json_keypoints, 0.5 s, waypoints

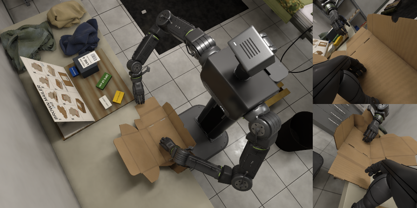R 345 -311 871, 2 6 -100, 33 94 6, 81, tips 15 -9 104, 18 89 104, 4 89 105, -11 89 102, -24 87 86. L 363 27 834, 2 0 -100, -4 100 0, 61, tips 13 -2 104, 18 -77 105, 3 -76 104, -10 -77 102, -23 -78 91. Base. Camera 596 178 2189, -21 -28 -94, -85 53 3
{"right": {"points": [342.3, -317.8, 990.4, 327.9, -358.5, 867.7, 361.3, -263.8, 873.6], "thumb": [14.8, -9.4, 103.6], "index": [17.8, 88.6, 104.3], "middle": [3.6, 88.6, 104.9], "ring": [-10.6, 88.7, 102.1], "little": [-24.0, 86.9, 86.4]}, "left": {"points": [360.4, 26.6, 954.2, 360.9, 67.7, 834.3, 364.2, -13.7, 834.1], "thumb": [12.6, -2.3, 104.4], "index": [18.0, -77.0, 104.8], "middle": [2.6, -75.7, 104.5], "ring": [-10.1, -76.5, 102.0], "little": [-23.3, -77.6, 90.8]}, "base": [0.0, 0.0, 0.000]}

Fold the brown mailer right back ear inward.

{"right": {"points": [344.4, -316.3, 990.5, 339.0, -330.4, 869.5, 353.6, -289.0, 872.0], "thumb": [47.9, 86.5, 62.8], "index": [22.7, 119.8, 81.7], "middle": [3.5, 127.3, 87.1], "ring": [-14.6, 118.4, 85.8], "little": [-32.8, 101.6, 73.9]}, "left": {"points": [362.5, 28.6, 939.9, 361.6, 67.1, 821.7, 364.6, 1.8, 818.5], "thumb": [12.6, -2.9, 104.1], "index": [17.0, -73.6, 105.9], "middle": [3.6, -61.9, 106.8], "ring": [-10.1, -76.4, 102.0], "little": [-23.3, -77.6, 91.0]}, "base": [0.2, 0.8, 0.000]}
